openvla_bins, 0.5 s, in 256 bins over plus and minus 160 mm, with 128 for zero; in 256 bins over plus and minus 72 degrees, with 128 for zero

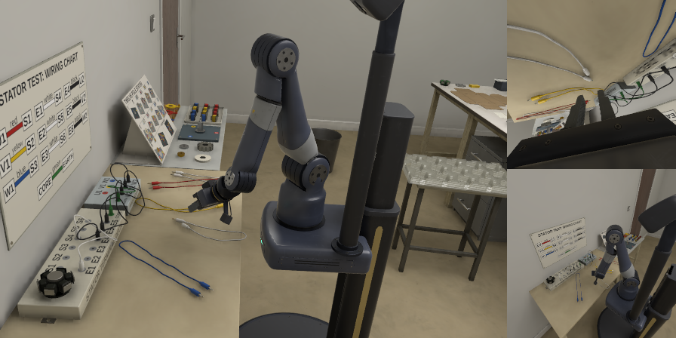R -173 115 1387, -62 39 68, -69 15 -71, 26. Base. Camera 794, 7 -90 -42

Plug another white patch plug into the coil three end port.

132 158 133 135 124 117 59 128 128 128
